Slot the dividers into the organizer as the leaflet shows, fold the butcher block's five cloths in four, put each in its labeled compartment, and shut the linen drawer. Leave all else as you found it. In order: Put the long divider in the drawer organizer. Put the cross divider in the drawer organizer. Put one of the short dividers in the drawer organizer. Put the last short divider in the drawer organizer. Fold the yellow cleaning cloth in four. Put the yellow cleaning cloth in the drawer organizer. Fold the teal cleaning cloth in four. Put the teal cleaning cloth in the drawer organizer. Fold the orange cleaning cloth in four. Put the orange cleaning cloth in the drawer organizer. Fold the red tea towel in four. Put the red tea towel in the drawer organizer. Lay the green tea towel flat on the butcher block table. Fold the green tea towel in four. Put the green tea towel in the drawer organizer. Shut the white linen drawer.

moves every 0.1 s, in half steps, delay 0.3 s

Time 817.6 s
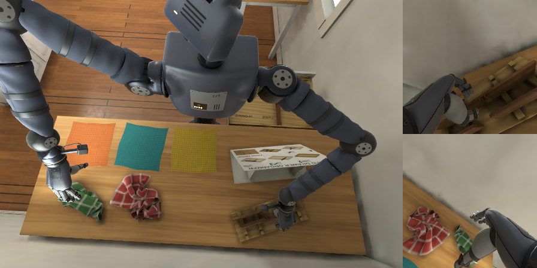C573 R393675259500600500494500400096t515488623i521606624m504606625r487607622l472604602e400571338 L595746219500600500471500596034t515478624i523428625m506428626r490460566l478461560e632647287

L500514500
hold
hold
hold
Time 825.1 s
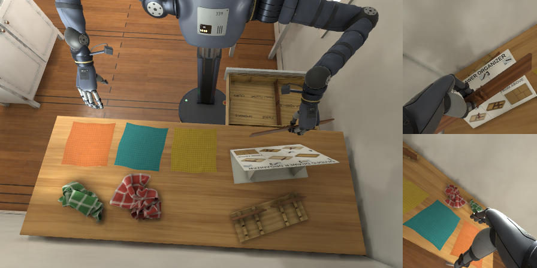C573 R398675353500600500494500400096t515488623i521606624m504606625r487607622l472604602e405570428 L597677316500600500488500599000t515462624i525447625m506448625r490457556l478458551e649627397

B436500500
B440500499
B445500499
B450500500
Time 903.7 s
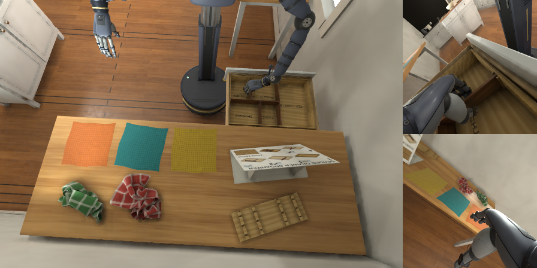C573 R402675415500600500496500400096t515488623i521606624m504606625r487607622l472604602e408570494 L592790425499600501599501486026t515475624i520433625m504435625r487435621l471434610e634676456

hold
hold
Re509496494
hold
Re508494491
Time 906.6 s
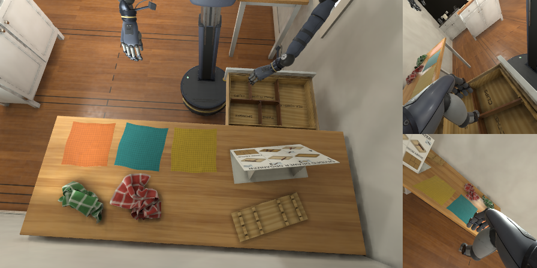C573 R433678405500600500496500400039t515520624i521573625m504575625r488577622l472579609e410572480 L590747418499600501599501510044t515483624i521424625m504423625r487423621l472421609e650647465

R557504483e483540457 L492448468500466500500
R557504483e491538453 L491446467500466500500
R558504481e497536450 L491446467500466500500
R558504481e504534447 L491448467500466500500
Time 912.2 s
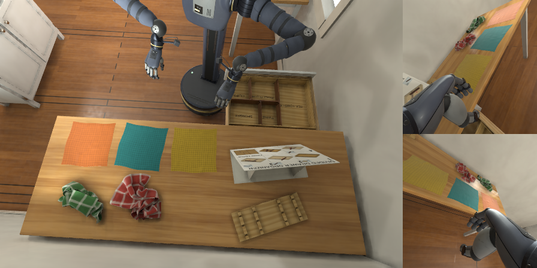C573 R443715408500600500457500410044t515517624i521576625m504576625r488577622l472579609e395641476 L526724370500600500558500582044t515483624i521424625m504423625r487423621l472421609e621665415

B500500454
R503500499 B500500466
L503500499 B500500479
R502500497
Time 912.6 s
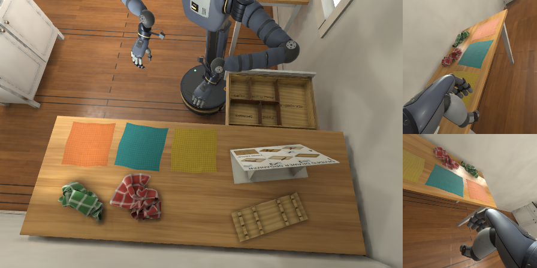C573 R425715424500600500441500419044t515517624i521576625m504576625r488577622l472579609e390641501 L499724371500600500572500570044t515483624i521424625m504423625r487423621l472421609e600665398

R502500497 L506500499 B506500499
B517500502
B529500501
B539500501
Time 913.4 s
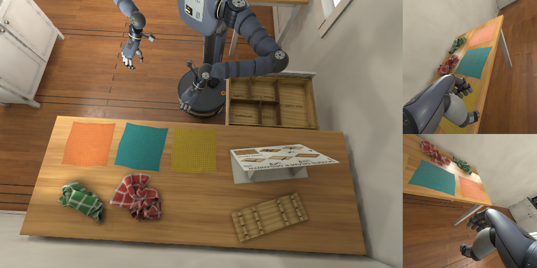C573 R413715418500600500437500423044t515517624i521576625m504576625r488577622l472579609e383641500 L485724361500600500575500566044t515483624i521424625m504423625r487423621l472421609e585665384

B568500501
B568500501
B565500501
B561500501
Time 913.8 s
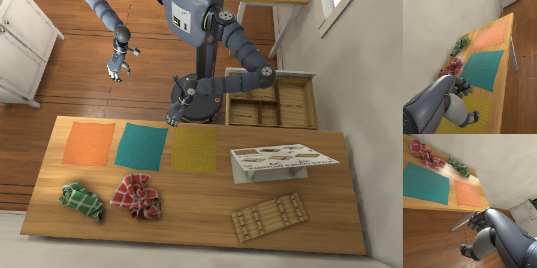C573 R394715394500600500437500422044t515517624i521576625m504576625r488577622l472579609e363641474 L466724338500600500575500566044t515483624i521424625m504423625r487423621l472421609e565665359

B555500501
B547500500
B538500500
B528500500
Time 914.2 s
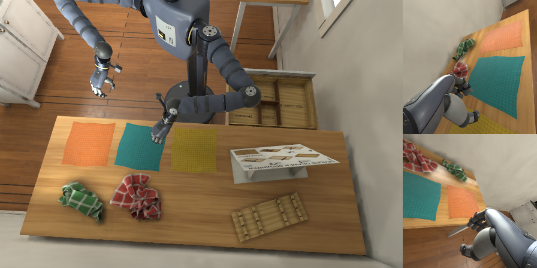C573 R379716375500600501437500422044t515517624i521576625m504576625r488577622l472579609e350641458 L451724319500600500575500566044t515483624i521424625m504423625r487423621l472421609e552665343

B517500500
B507500502
B501500509
B499500522
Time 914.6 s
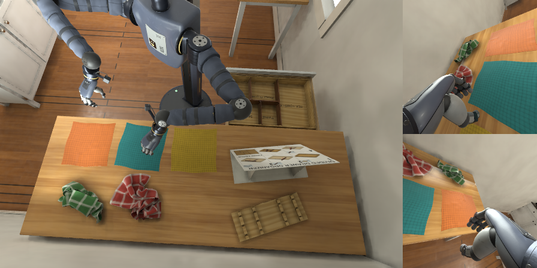C573 R370716363500600501437501422044t515517624i521576625m504576625r488577622l472579609e340641444 L442725307500600501575500566044t515483624i521424625m504423625r487423621l472421609e542665329

B499500536
L502502497 B500500549
R502500497500498500500 B500500559
L504500498 B500500567
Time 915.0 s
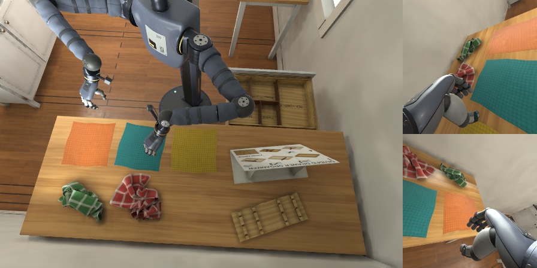C573 R374715359500600500441500420044t515517624i521576625m504576625r488577622l472579609e339641439 L448724306500600500572500569044t515483624i521424625m504423625r487423621l472421609e544665330

L503498502 B500500572
L503498502500498500500 B500500576
B500500576
L500500500 B500500573
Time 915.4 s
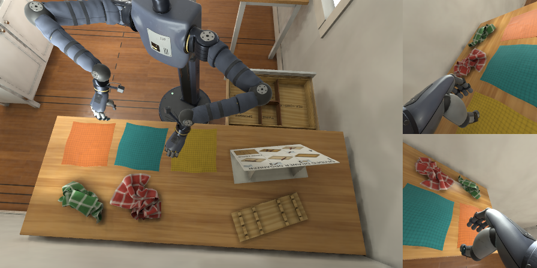C573 R394715341500600500459500409044t515517624i521576625m504576625r488577622l472579609e344641412 L478724305500600500556500583044t515483624i521424625m504423625r487423621l472421609e569665350

B500500567
B500500560
B500500550
L497500501 B500500538
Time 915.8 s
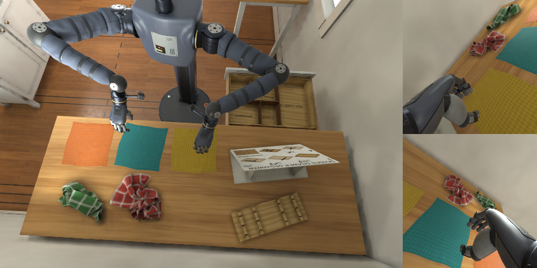C573 R417715329500600500478500403044t515517624i521576625m504576625r488577622l472579609e352641391 L506724310500600500538500592044t515483624i521424625m504423625r487423621l472421609e584665369

L496500499 B500500525
B500500511
L496498499500502500500
hold
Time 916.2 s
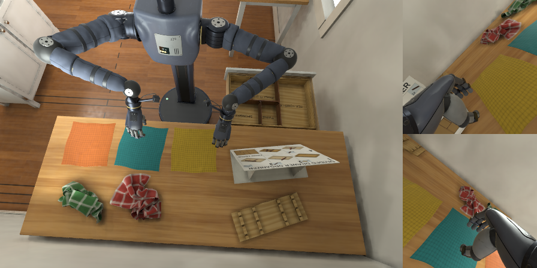C573 R434715324500600500491500400044t515517624i521576625m504576625r488577622l472579609e362641374 L525724317499600500525500597044t515483624i521424625m504423625r487423621l472421609e595665388

R497500501500502500500
hold
hold
hold
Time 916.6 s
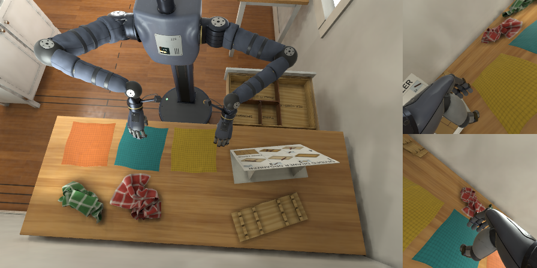C573 R434715323500600500492500400044t515517624i521576625m504576625r488577622l472579609e363641372 L525724317499600500525500597044t515483624i521424625m504423625r487423621l472421609e596665390

R497500501
R493498500
R487494501500502500500
R480492501500504500500e491486513
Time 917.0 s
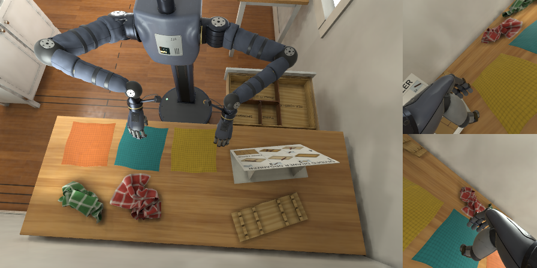C573 R434715323500600500491500400044t515517624i521576625m504576625r488577622l472579609e363641372 L526724317499600500525500597044t515483624i521424625m504423625r487423621l472421609e596665390

R473490501502506501500e492480516
R467486502502508501500e488478521
R461484505500510500500e482478527
R455482506500510500500e478474533
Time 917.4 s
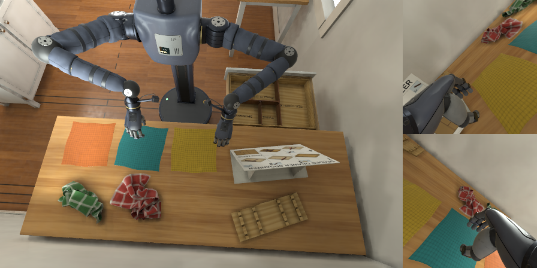C573 R431714323500600500489500401044t515517624i521576625m504576625r488577622l472579609e362639374 L525724317499600500525500597044t515483624i521424625m504423625r487423621l472421609e596665390

R451478508500512500500e477472538
R447476510501512498500e477472542
R442474514502514497500e471472550
R440472518502516497500e472474553
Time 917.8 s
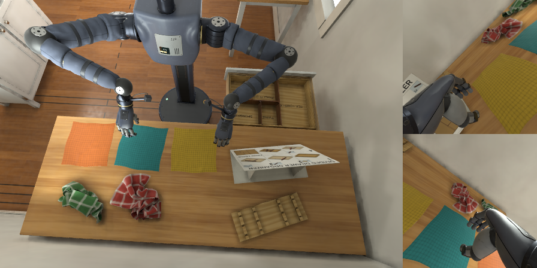C573 R422711324500600501482501402044t515517624i521576625m504576625r488577622l472579609e358635380 L525724317499600500525500597044t515483624i521424625m504423625r487423621l472421609e596665390

R442472521502518494500e471476558
R443472527502518489500e471478565
R446474531503518488500e468484570
R449474533503518485500e468490573
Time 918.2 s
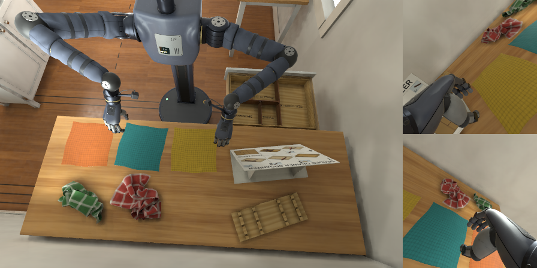C573 R410705327503600502472502404044t515517624i521576625m504576625r488577622l472579609e352629390 L525724317499600500525500597044t515483624i521424625m504423625r487423621l472421609e596665390

R457476536503520481500e467496574
R464476539501518477500e468504577
R472478541501516474500e468512577
R481480543500516471500e468522577
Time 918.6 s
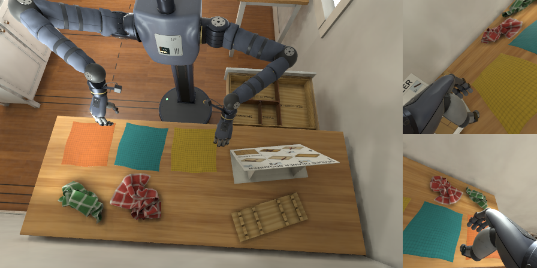C573 R398699335516599502458509410044t515517624i521576625m504576625r488577622l472579609e343626409 L525724317499600500525500597044t515483624i521424625m504423625r487423621l472421609e596665390

R493484543502514468500e471530572
R507484541501510462500e474538567
R518484538500508461500e474544560
R528482538499504458500e476554554
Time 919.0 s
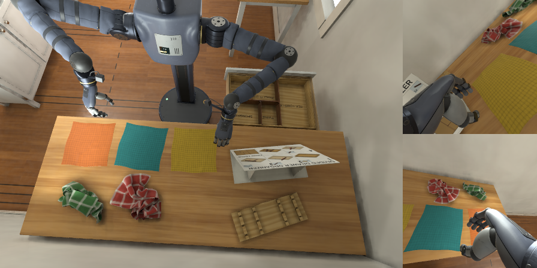C573 R395695343534594499451517415044t515517624i521576625m504576625r488577622l472579609e338628422 L525724317499600500525500597044t515483624i521424625m504423625r487423621l472421609e596665390

R540480537500500457500e477562545
R522486515498502460500e477578530
R476502474496510471500e476598515
R448524445495516479500e479618495
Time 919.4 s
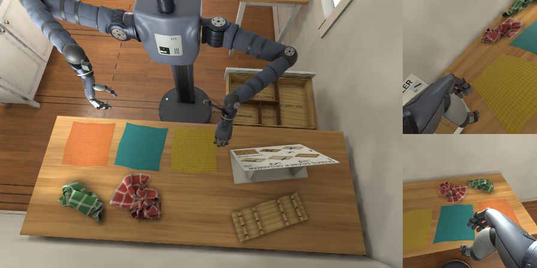C573 R401691351560580497454531417044t515517624i521576625m504576625r488577622l472579609e332638435 L525724317499600500525500597044t515483624i521424625m504423625r487423621l472421609e596665390

R449544437497514483500e486628478
R469554436500508486500e498624460
R493564435502504489500e508614445
R520566434503498495500e519598426
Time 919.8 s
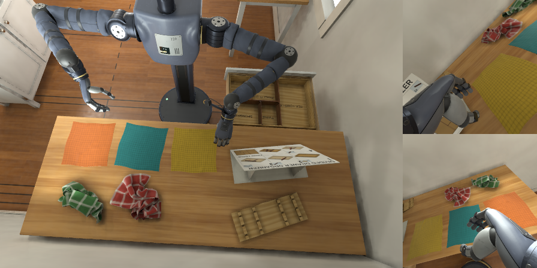C573 R395693343576564488455538419044t515517624i521576625m504576625r488577622l472579609e327666437 L525724317499600500525500597044t515483624i521424625m504423625r487423621l472421609e596665390

R542568437506492499500e528588415
R561564438504488501500e538576408
R577562439504484505500e544560402
R590554445505482511500e550544396
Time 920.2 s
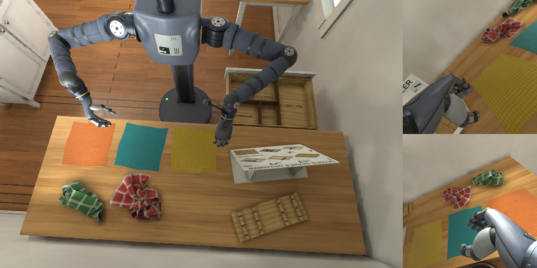C573 R398707330580560492459543420044t515517624i521576625m504576625r488577622l472579609e331688422 L525724317499600500525500597044t515483624i521424625m504423625r487423621l472421609e596665390

R598546450503480517500e556528395
R605540455501476520500e562516397
R606534460497476522500e567504400
R603528468495476525500e570494407
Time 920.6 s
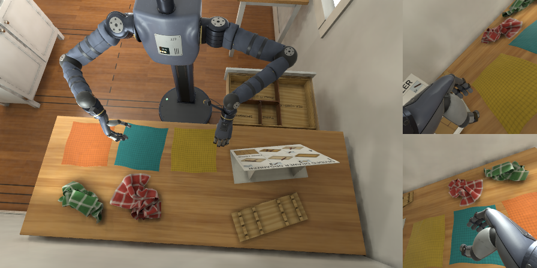C573 R414718319577563503467545417044t515517624i521576625m504576625r488577622l472579609e338697406 L525724317500600500525500597044t515483624i521424625m504423625r487423621l472421609e596665390

R597520474492476530500e571482413
R591514476490478532500e571474420
R581510480490478532500e570468429
R573506481488480533500e568464438
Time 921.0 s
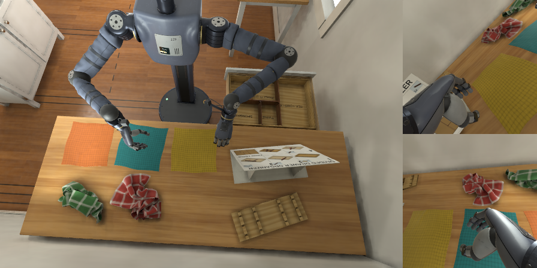C573 R436725312563576515476538411044t515517624i521576625m504576625r488577622l472579609e352698384 L525724317500600500525500597044t515483624i521424625m504423625r487423621l472421609e596665390

R563502482485482533500e566460445
R554500484486484532500e563460453
R546496485485486529500e560464461
R541494486485488529500e553460468
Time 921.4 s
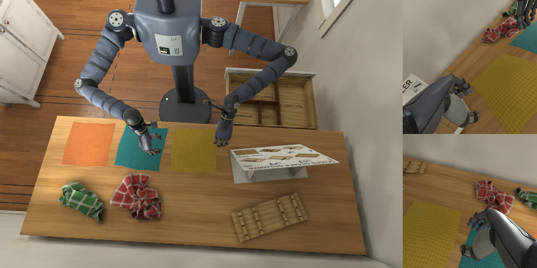C573 R453728307537591516484524404044t515517624i521576625m504576625r488577622l472579609e371689366 L526724317500600500525500597044t515483624i521424625m504423625r487423621l472421609e596665390

R533494486485488526500e549464473
R528492487487490523500e542468480
R521492490489492519500e537472484
R517490490489494517500e529476488
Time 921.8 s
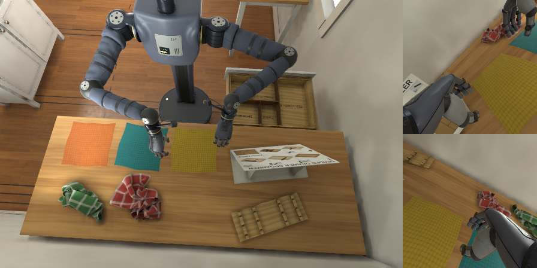C573 R461728303518598510489512401044t515517624i521576625m504576625r488577622l472579609e380683360 L526724317500600500525500597044t515483624i521424625m504423625r487423621l472421609e596665390

R512492493491496513500e526484491
R509494494493498510500e519484493
R505496496497498505500e509490497
hold
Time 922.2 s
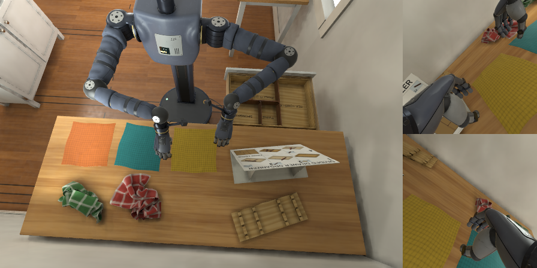C573 R465726301502600502494502400044t515517624i521576625m504576625r488577622l472579609e390676356 L526724317499600500525500597044t515483624i521424625m504423625r487423621l472421609e596665390

hold
hold
R501508496t500504500i500496500m500496500r500496500l500496500 L498506489500498500500t500496500i500504500m500504500r500504500l500504500
R502516487t500508499m500498500 L498514474500496500500t501492499m500501500
R501524477t500503500i500497500m500497500l500498500 L495522461500492500500t500497500i500503500m500502500r500502500
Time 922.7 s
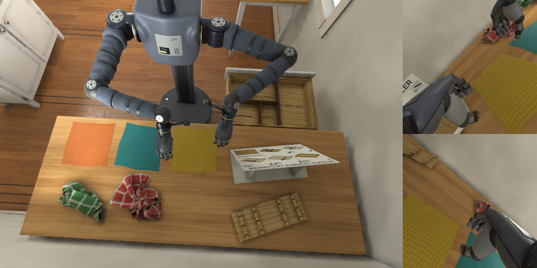C573 R466725300500600500495500400044t515517624i521576625m504576625r488577622l472579609e391675355 L525724317499600500525500597044t515483624i521424625m504423625r487423621l472421609e596665390

R501528469t500508499i500496500m500498500l500499500 L495526451500490500500t501493499i500503499m500501500r500501500
R502532468t501515497i500491498m500495499r500499500 L494528445500490500500t501485497i500508498m501505499
R502536468497500501500t500498500i500501500m500499500 L493530442500490500500t500499500i500501500m501500500
R501538469i500503500 L494532441498488499500t499506501i500497501m500501500
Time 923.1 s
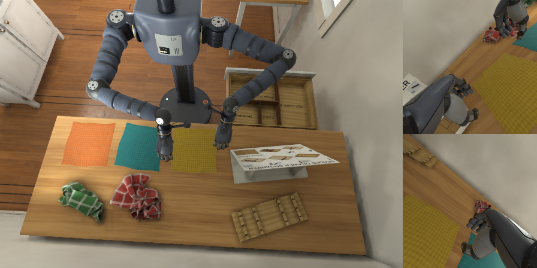C573 R466728298500600501495501400035t515523624i521573625m504574625r488574622l472575609e392677355 L525727312499600500522500598036t515477624i521427625m504425625r487427621l472425609e594666386

R502538472i500505501 L494532441498488499500t499510502m500499501e464508454
R502540475 L493534442498490499500e462506455
R501540477 L495536446498490499500
R502544482 L497544455500492500500
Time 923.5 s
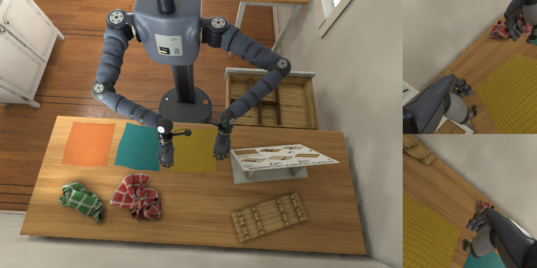C573 R466736291500600500495500400030t515525624i521571625m504571625r488573622l472575609e396681355 L524733300499600501514500599030t515473623i521430625m504427625r487427621l472425609e587668376

R500544486e518516502 L497548462500494500500
R501546488 L497554472
R498544492 L497556479497498501500
R499534494 L499548487
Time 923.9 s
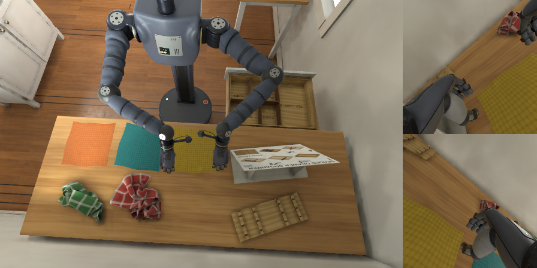C573 R467745286500600500495500400035t515521624i521572625m504572625r488573622l472575609e401686355 L523741288500600501507499600036t515478624i521428625m504427625r487427621l472425609e580671368

R499524497 L498532492
R501516498 L501522496
R500514500 L499516497
L498510499
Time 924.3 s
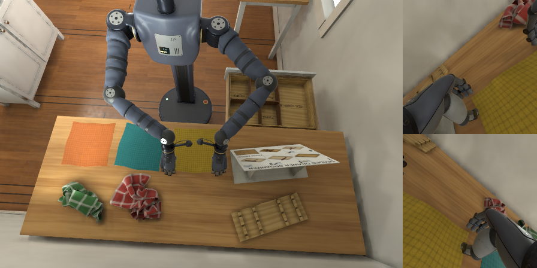C573 R467754284500600500495500400036t515521624i521572625m504572625r488573622l472575609e404689356 L522753283500600500506500600036t515478624i521427625m504427625r487427621l472425609e575676364

hold
hold
hold
R500506500 L502506501
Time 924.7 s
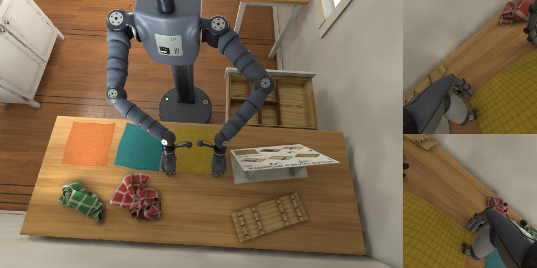C573 R467757283500600500495500400036t515521624i521572625m504572625r488573622l472575609e405691356 L522757282500600500506500600036t515478624i521427625m504427625r487427621l472425609e573678363

R499514502 L501512503498500499500
R499518502497500501500 L501518503
R499516502 L499518502497500501500
R501514503497500501500 L499514502
R501512503 L501514503
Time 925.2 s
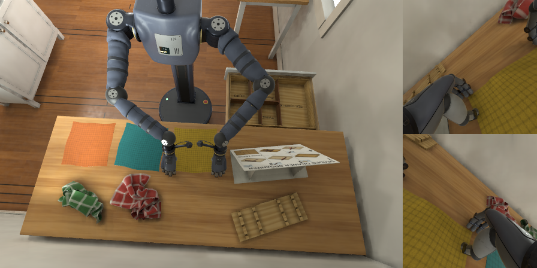C573 R467758283500600500495500400036t515521624i521572625m504572625r488573622l472575609e405692357 L522758283500600500505500600036t515478624i521427625m504427625r487427621l472425609e573679363

R500516500 L502518501498500499500
R498518499500500500500t500498501 L502520501t502501501
hold
Lt503502501
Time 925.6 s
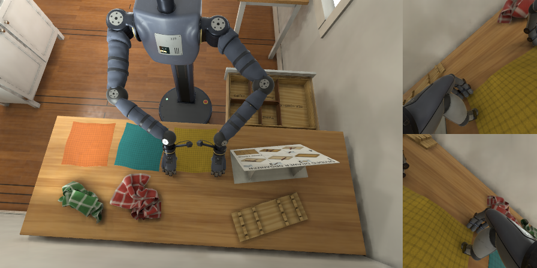C573 R467760284500600497495497400034t515523624i521572625m504572625r488573622l472575609e405693357 L522760283500600498505502600035t514478624i521427625m504427625r487427621l472425609e573681363

R499518497t501497501
Rt501496501 Lt503503501
Lt504503501
R499512497t501495502 L503512499t504504501
R499506497 L503506499
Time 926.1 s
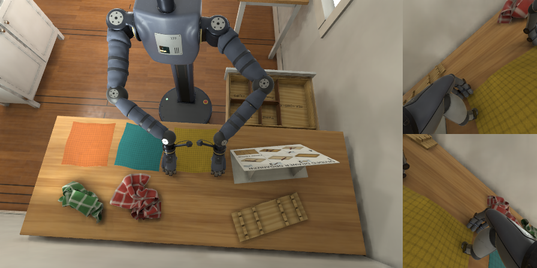C573 R467760284500600497495497400033t514523624i521572625m504572625r488573622l472575609e405693357 L522760283500600497506503600035t514477624i521427625m504427625r487427621l472425609e573681364

R498504499
Rt502495501 L500506500t503504501
hold
Rt501496500 L499506502
hold
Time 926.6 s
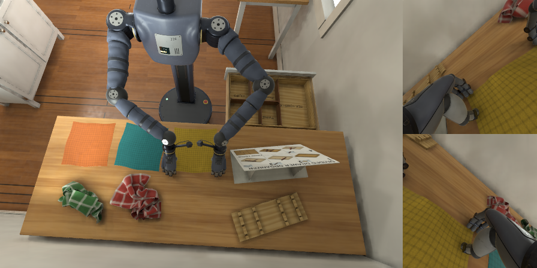C573 R467759284500600497495497400036t515521625i521572625m504572625r488573622l472575609e405693357 L522759283500600498506502600036t516479624i521427625m504427625r487427621l472425609e574680364

Rt500506499i500496500m500496500r500495500l500496500 Lt500496500i500504500m500504500r500504500l500505500
Rt499507499i500495500l500495500 L501506503t499494500i500505500m500505500l500506500
Ri500495500m500495500r500495500l500495500 Li500505500m500505500r500504500l500506500
R500506500t500506500i500495500m500495500r500495500l500495500 Lt499494500i500505500m500505500r500504500l500505500
Ri500495500m500495500r500495500l500495500 Lt500494499i500505500m500505500r500504500l500505500
